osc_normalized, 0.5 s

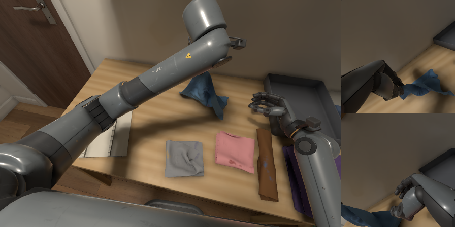R 523 -246 137, 42 87 -27, 90 -43 1, 30, tips 17 23 124, 26 70 125, 6 70 125, -15 70 121. L 567 -38 230, -3 -1 -100, -99 10 2, 0, tips 17 -37 124, 24 -50 125, 6 -48 125, -13 -48 121. Base. Head 8 55. Camera 122 10 580, 57 8 -82, 14 -99 0

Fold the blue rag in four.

[0.000, 0.000, 0.000, 0.000, 0.000, 0.000, 0.37, 0.000, 0.000, 0.000, 0.000, 0.000, 0.000, 0.000, 0.000, 0.000, 0.000, 0.000, 0.000, -0.032, 0.102, 0.392, -0.014, -0.168, 0.049, 1.00, 0.000, 0.000, 0.000, 0.000, 0.000, 0.000, 0.000, 0.000, 0.000, 0.000, 0.000, 0.000, 0.000, 0.000, 0.000, 0.000, 0.000]
